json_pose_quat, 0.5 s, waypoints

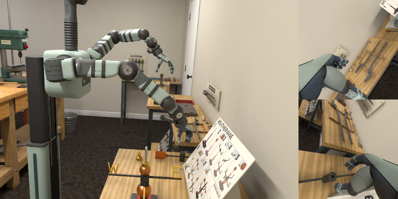R 651 -79 108, -2 0 -100, 72 69 -1, 47, tips 13 10 104, 20 69 105, 5 69 105, -8 34 55. L 542 335 413, -1 0 -100, -98 17 1, 81, tips 13 10 103, 18 -89 104, 3 -89 105, -11 -90 102. Base. Camera 496 -1206 582, -3 97 -23, 100 4 5
{"right": {"position": [0.651, -0.079, 0.108], "rotation": [0.007, -0.391, -0.921, 0.004], "gripper": 0.047, "thumb": [0.013, 0.010, 0.104], "index": [0.020, 0.069, 0.105], "middle": [0.005, 0.069, 0.105], "ring": [-0.008, 0.034, 0.055]}, "left": {"position": [0.542, 0.335, 0.413], "rotation": [0.002, 0.643, -0.766, -0.003], "gripper": 0.081, "thumb": [0.013, 0.010, 0.103], "index": [0.018, -0.089, 0.104], "middle": [0.003, -0.089, 0.105], "ring": [-0.011, -0.090, 0.102]}, "base": [0.000, 0.000, 0.000]}

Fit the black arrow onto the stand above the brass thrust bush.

{"right": {"position": [0.654, -0.075, 0.088], "rotation": [0.002, -0.385, -0.923, 0.003]}, "left": {"position": [0.542, 0.334, 0.413]}}
